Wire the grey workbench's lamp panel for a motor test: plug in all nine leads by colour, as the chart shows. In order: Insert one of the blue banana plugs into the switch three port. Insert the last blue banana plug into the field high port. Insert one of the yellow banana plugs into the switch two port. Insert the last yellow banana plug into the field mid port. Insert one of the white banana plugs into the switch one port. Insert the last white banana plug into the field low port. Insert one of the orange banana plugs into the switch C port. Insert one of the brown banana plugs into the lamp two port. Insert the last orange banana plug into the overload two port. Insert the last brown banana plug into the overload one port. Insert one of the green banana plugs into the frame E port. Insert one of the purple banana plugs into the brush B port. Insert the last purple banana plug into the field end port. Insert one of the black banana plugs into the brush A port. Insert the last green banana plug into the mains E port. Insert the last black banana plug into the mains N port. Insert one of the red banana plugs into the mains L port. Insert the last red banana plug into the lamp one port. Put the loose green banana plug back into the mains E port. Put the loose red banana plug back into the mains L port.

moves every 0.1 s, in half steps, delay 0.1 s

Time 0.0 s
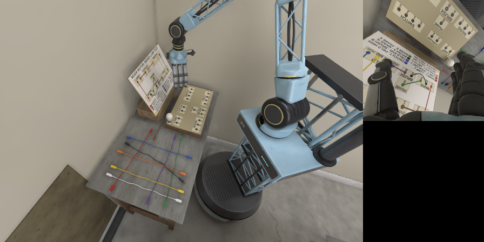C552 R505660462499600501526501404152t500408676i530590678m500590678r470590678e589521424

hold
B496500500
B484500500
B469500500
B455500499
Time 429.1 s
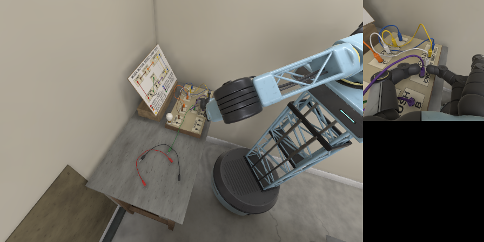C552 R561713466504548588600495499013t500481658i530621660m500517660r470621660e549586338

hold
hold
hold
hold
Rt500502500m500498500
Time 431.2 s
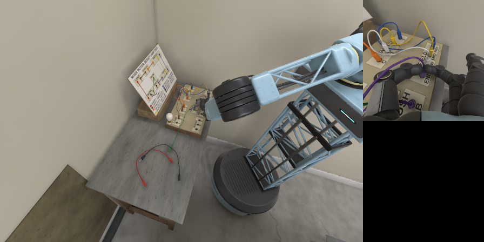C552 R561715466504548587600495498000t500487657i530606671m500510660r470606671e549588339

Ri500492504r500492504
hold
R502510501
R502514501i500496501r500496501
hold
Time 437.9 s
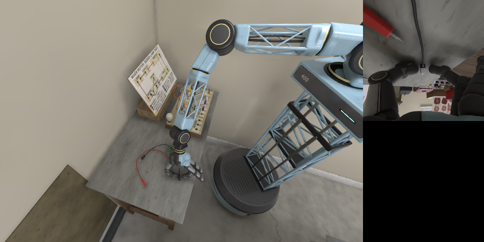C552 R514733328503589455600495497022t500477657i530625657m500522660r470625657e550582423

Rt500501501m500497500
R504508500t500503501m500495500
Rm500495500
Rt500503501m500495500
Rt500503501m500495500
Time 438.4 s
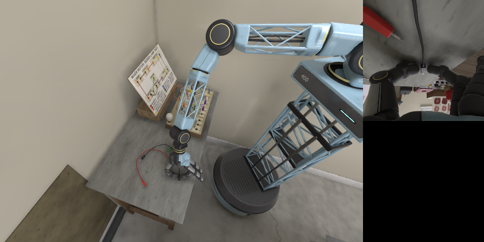C552 R514733328503589455600495497015t500479657i530625657m500517660r470625657e550582423

Rm500495500
Rt500503501m500495500
Rt500503501m500499500
Rt500501500i500498502m500496498r500498502
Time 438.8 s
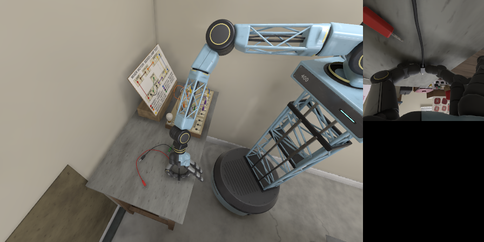C552 R514733328503589455600495497009t500481657i530625657m500513661r470625657e550582423

Rt500503498i500495504m500491494r500494505
Rt500506497i500493506m500487492r500493506
Ri500492506r500492506
Rt500507498i500492506m500488494r500492506
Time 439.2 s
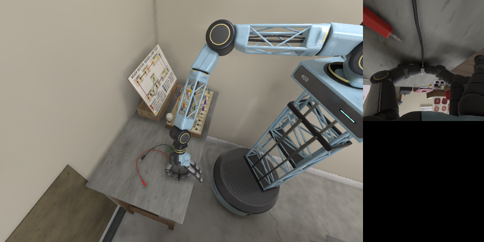C552 R514733328504589455600495497006t500482656i530618662m500511659r470618662e550582423

Ri500492506r500492506
Ri500492505r500492505
Ri500492505r500492505
R503504499i500492505r500492505
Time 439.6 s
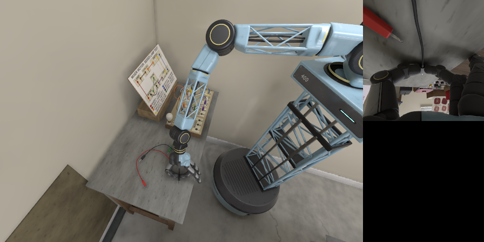C552 R514733328504589455600494497006t500482656i530610667m500511659r470608669e550582423

Ri500492505r500492505
Ri500492505r500492505
Ri500492505r500492504
hold
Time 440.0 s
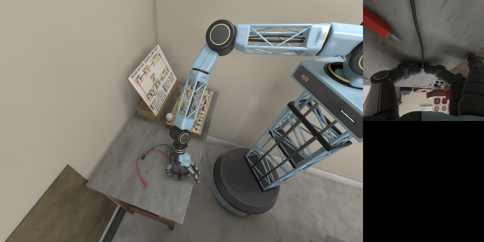C552 R514733328504589455600494497006t500482656i530608669m500511659r470599675e550582423

hold
R500502500i500492505r500498501
R500496500
R500484500
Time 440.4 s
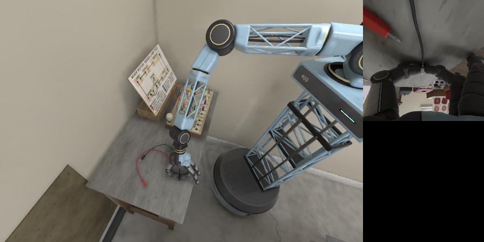C552 R515733328505589455600493497006t500482656i530607670m500511659r470595676e550582423

R497468501i500492505
R497456501t500507497i500492504
R499454502
R500464500t500504498i500496502m500492496r500499500
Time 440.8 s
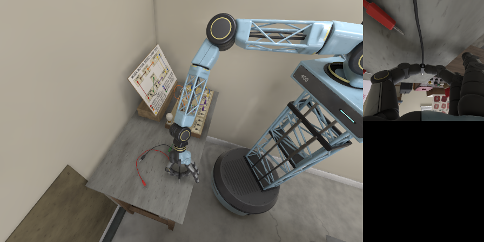C552 R514725328504589455600494497006t500482657i530598675m500511659r470595676e549575424

R500482500500500500500t500502499i500496502m500496498
R501494498
Rm500495498
Ri500499500
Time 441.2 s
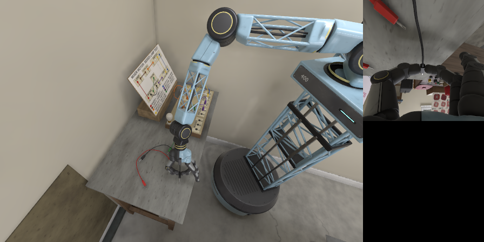C552 R514723328504589455600494497007t500481657i530595677m500512660r470594676e549573425

hold
hold
R496492500
R490482502497500501500
R480464503495500502500
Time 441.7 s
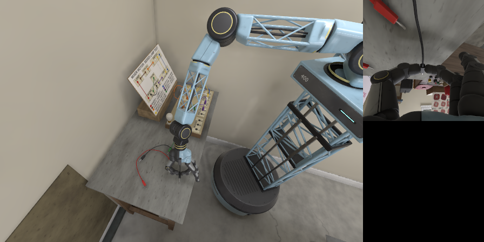C552 R514722328504589455600494497007t500481657i530594677m500512660r470594676e549572426

R475448505493500501500
R463428506491498500500
R456416507491498500500
R451408509490498502500t500504498m500493496r500501500
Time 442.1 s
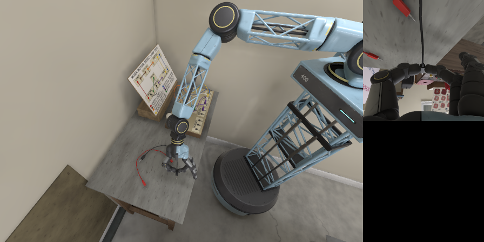C552 R508710329504587451600494498007t500481657i530594677m500512660r470594676e553569434

R451406509488498501500t500503499m500495497
R451406509488498501500t500504499m500494497
R448406510491498500500t500505498m500492496
R450404506496496500500m500491495
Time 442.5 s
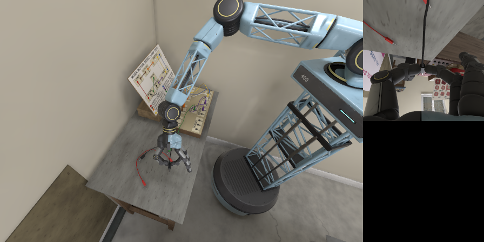C552 R498691330504583445600495499007t500481657i530594677m500512660r470595676e556564441

R450404506t500506497m500490495e506470510
R450404506502498501500t500507496m500489494e502458501
R451406509502498501500m500488494e496454491
R449404508504496502500t500507497m500489495r500499500e493444483
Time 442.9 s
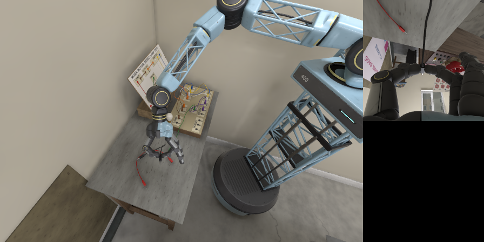C552 R487671332504583445600496501006t500482657i530594677m500511660r470595676e557556441

R450406506506496501500m500490495e492452480
R450404506506496501500t500506498m500492496e492446476
R452404507506498501500t500506497m500490495e494448477
R455404509509498500500m500492496
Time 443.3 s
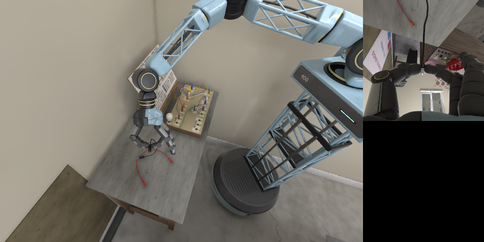C552 R477652333505585448600496503006t500482657i530594677m500512660r470594677e555545437

R461406507511496501500t500505498m500493497
R474406507511496501500t500506497m500492496
R494412508513496502500m500490495
R524422510513496500500t500504498m500494497
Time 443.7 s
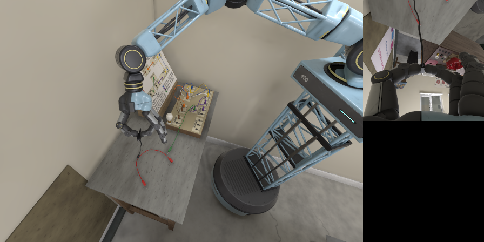C552 R470633335505589455600497505006t500482657i530594677m500512660r470594676e556532432

R550438507515496501500
R575462507517496502500
R589480507520496501500t500505497m500492496e538420506
R599498508520496501500t500506497m500491495r500501500
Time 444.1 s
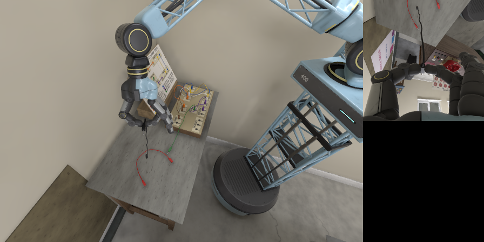C552 R481622337504593465600498508007t500482657i530594677m500512661r470594676e562515432

R600510506520496501500m500490495
R600522506521496499500t500507496m500489494
R597534507522496500500t500508496m500487493
R590548512522496500500
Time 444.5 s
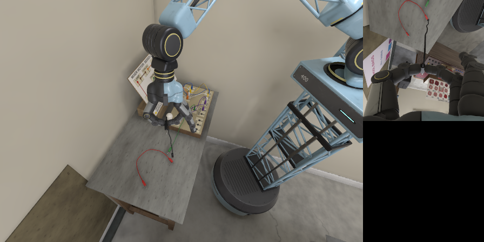C552 R502625339503598478600499510006t500482657i530594677m500512660r470595676e568501429

R584556516522496500500e503462459
R575564524524496501500e496472455
R566568533526496502500e491478451
R558570545526496502500e487486446
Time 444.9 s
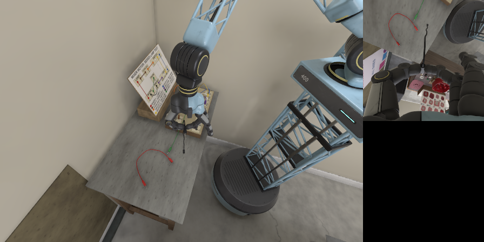C552 R518637344502600494599499512006t500482657i530594677m500511660r470595676e568494420

R550570552526496502500e483492449
R544570563528496503500e479500449
R539570569530496504500e476508450
R536566574530496504500e475514452
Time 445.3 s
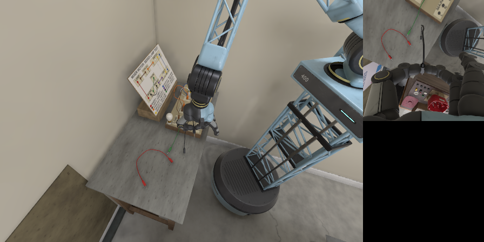C552 R528652356499599512599499515006t500482657i530594677m500511660r470595676e565494411

R535562578530496504500e474520453
R533558582531494505500e472524457
R531556585530492506500e471530461
R530554587530490506500e470536467
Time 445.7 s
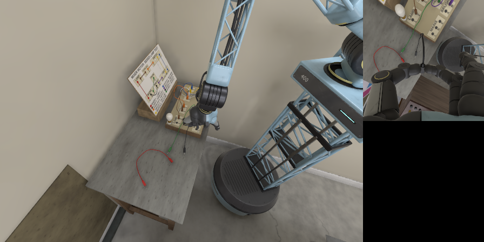C552 R534664373495595531598499518006t500482657i530594677m500511660r470595676e560498403

R531554590529490505500e468544470
R531554590530488506500e465552476
R531554590529488508500e464562477
R532554588529488508500e463572479
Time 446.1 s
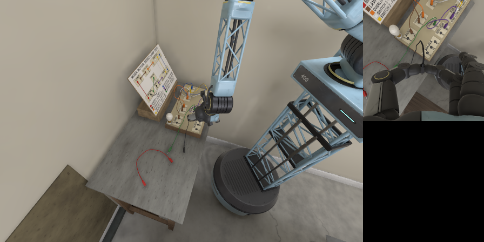C552 R540675392488587548597499526006t500482657i530594677m500511660r470595676e554508398

R529554589531488509500e462582483
R529554589531488509500e462594483
R532554588532486512500e462604486
R532554588532486512500e465614485
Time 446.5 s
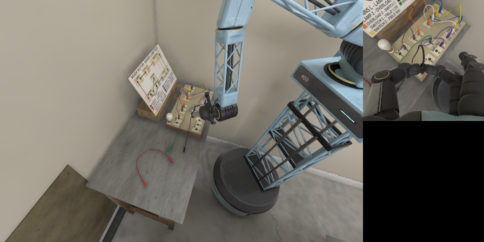C552 R545686410478575563594500534006t500482657i530594677m500511660r470595676e546526395

R532554588534488513500e468624484
R529554584531488514500e474630485
R528556577529488513500e480632486
R524554564525490513500e488622489
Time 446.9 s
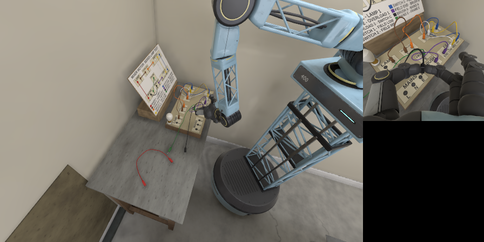C552 R550697428466558574591500542006t500482657i530594677m500511660r470595676e541550393

R518552549520494510500
R511544530512496506500
R505534516507498504500
R504524506
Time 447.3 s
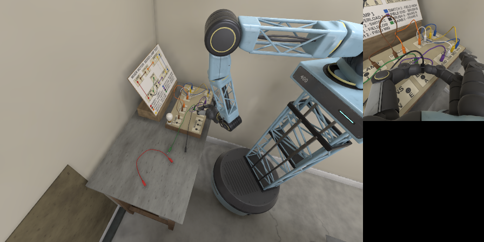C552 R553706438459547578589501546006t500482657i530594677m500511660r470595676e541567391

R502516501t500506497m500491496r500499500e502518505
Rt500504498m500495498
R500502500
Rm500494497
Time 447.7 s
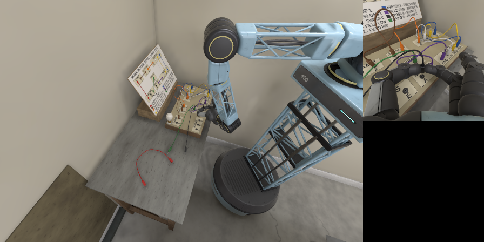C552 R553709438459546579589501546006t500482657i530594677m500512661r470594677e541569392

hold
hold
hold
R501508498502500496500
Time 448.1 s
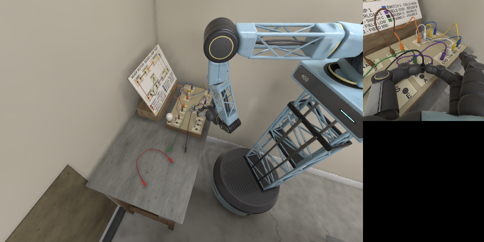C552 R553709438459546579589501546007t500482657i530594677m500512661r470594677e541569392

R499516497503500495500
R499520497503500495500
R498518499502500496500
R499516502
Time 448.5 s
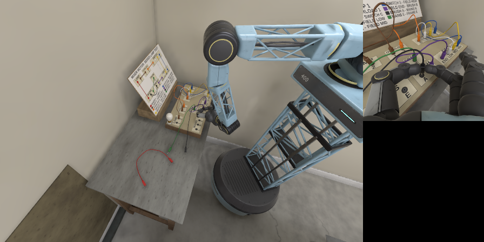C552 R553712438461546580589497546007t500482657i530594677m500512661r470594677e541572390

R499514502
R499510502
R500508500e501506507
hold
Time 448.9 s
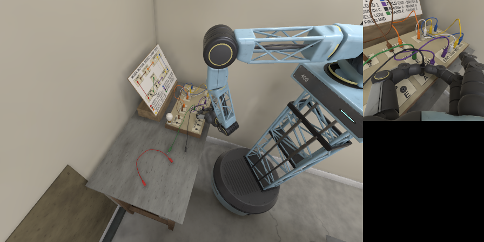C552 R553715438461546580589497546007t500482657i530594677m500512661r470594677e541574390

hold
hold
hold
hold
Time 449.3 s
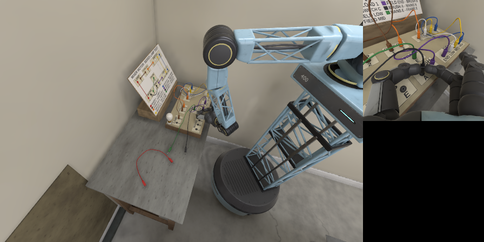C552 R553715438461546580589497546007t500482657i530594677m500512661r470594677e541575391

hold
hold
hold
hold
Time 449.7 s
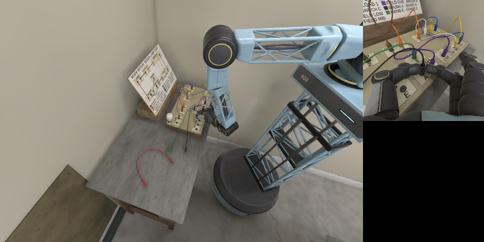C552 R553715438461546580589497546007t500482657i530594677m500512661r470594677e541575391

hold
hold
hold
hold
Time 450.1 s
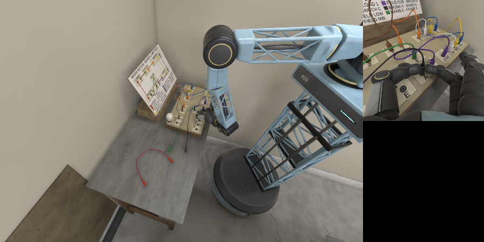C552 R553715438461546580589497546007t500482657i530594677m500512661r470594677e541575391

hold
hold
hold
hold
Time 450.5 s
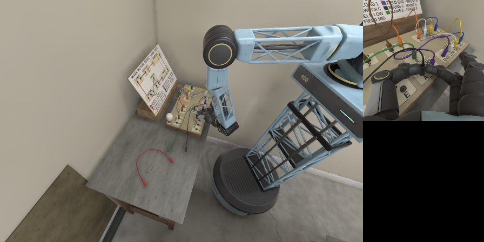C552 R553715438461546580589497546007t500482657i530594677m500512661r470594677e541575391

hold
hold
R501506498
R501510498
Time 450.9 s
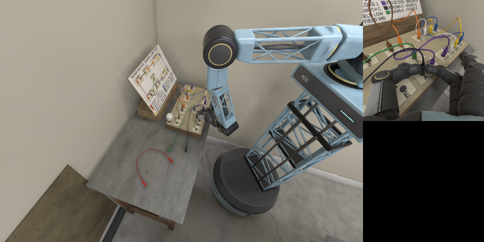C552 R553715438461546580589497546007t500482657i530594677m500512661r470594677e541575391

R501514498m500492496r500501500
R501514498m500491495
Rt500505497m500490494
Rt500504498m500493496
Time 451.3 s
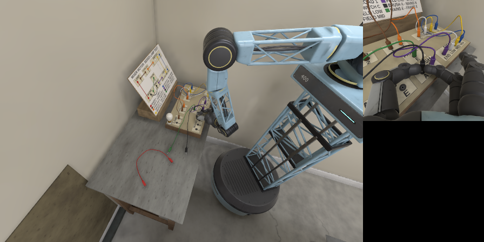C552 R553717438461546580589497546005t500483657i530594677m500511660r470595676e541577390

Rt500505497m500492496
Rt500506497m500491495
Rt500507496m500489494
Rt500508496m500488494
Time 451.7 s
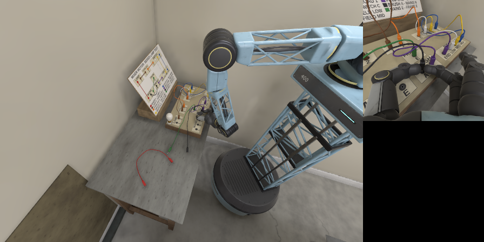C552 R553717438461546580589497546005t500483657i530594677m500511660r470595676e541577390

hold
hold
R501502498m500488493
R502502496
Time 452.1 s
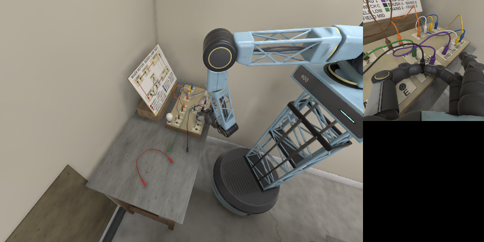C552 R553717438461546580589497546005t500483657i530594677m500511660r470595676e541577390

R502506496
R501508498
hold
R500504500
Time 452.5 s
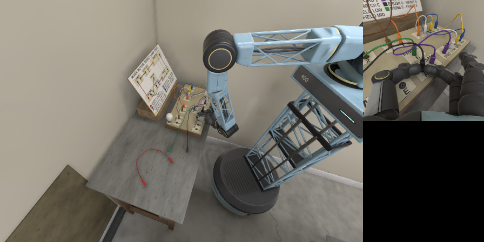C552 R554718437461546580589497546005t500483658i530594677m500511660r470595676e541578389

hold
hold
hold
R500500500t500505497m500493496
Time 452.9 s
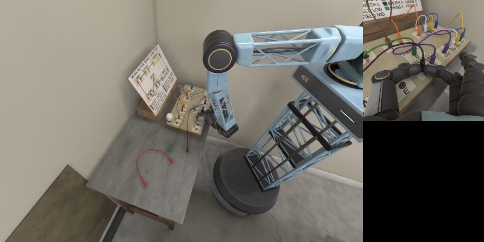C552 R554718437461546580589497546005t500483658i530594677m500511660r470595676e541578389

R502496501t500501500m500499500
R498484504499500497500t500499500m500501500e499480511
R494470508497500496500
R491470513497500496500t500498500m500502500
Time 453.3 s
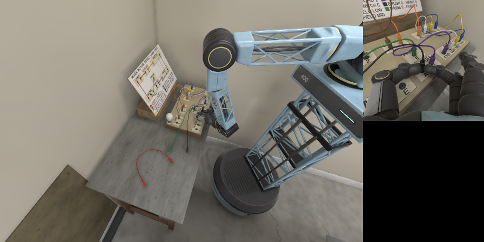C552 R553715438461547579589496546006t500482658i530594677m500511660r470595676e541574391

R489480517498500495500t500498500
R491492513t500495500m500504500
Rt500497500i500509496m500505500r500508496
Rt500499500i500519490m500505500r500517491
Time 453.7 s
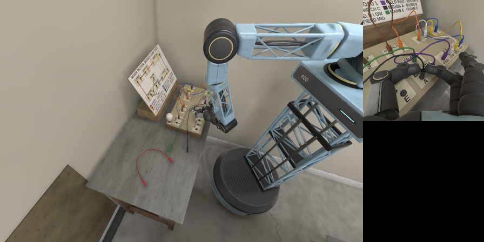C552 R551713440462548579589494546013t500479658i530596676m500515660r470596676e541570392

Rt500501500i500520489r500520488
Ri500516489r500519487
Ri500511492r500513490
Ri500505496r500509492
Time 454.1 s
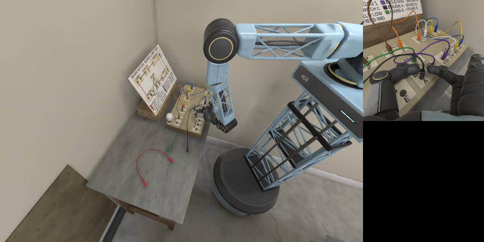C552 R552713440462548579589494546015t500479658i530616665m500518660r470619662e541570392

Rr500505495
Rt500502500i500507493m500498500r500504497
R500498500t500505500m500495500
Rm500495500
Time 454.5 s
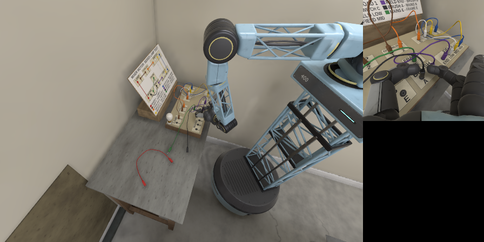C552 R552713440462548579589494546012t500481658i530620661m500516660r470626656e541570392

Rt500504500m500495499
R500502500t500504500m500495499
R500506500m500495500
R500510500t500501499i500505496m500496498
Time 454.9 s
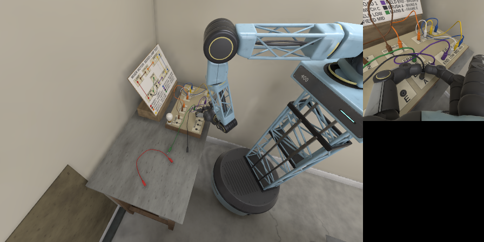C552 R551713440462548579589494546003t500485658i530619662m500511660r470624657e541570392

R501512498t500507496i500502498m500488493r500497503
R500512500t500512493i500498502m500480487r500493506
R500514500t500513493i500493505m500478486r500490508e502512505
R500516500t500513493i500493506r500492507e503516508
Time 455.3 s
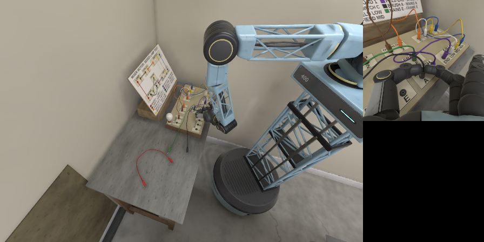C552 R551715440462548579589494546001t500486657i530617664m500511660r470618663e541572392

Ri500493505r500492506e502514505
R502512501i500492505r500492506
Ri500492505r500494504
hold
